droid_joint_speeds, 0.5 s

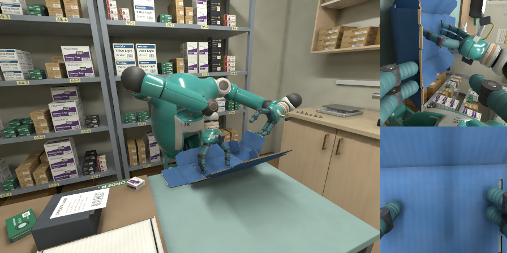R joints 109 39 -98 106 -100 67 0, 460 -27 21, 29 -2 -96, 5 -100 3, 93, tips 0 -56 145, 12 54 147, -12 55 146. L joints 34 62 -10 104 -56 73 -58, 425 182 141, 2 -91 -42, 1 -42 91, 55, tips 0 37 145, 12 -36 147, -12 -36 147. Torso joints 477. Base. Camera 1036 -342 392, -90 33 -30, 35 94 -3

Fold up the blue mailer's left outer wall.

[0.00, 0.00, 0.00, 0.00, 0.00, 0.00, 0.00, 0.39, 0.000, 0.000, 0.000, 0.000, 0.000, 0.000, 0.000, 0.000, 0.000, 0.14, -0.14, -0.21, 0.12, -0.20, -0.20, 0.18, 0.56, 0.000, 0.000, 0.000, 0.000, 0.000, 0.000, 0.000, 0.000, 0.000, 0.000, 0.000, 0.000, 0.000]
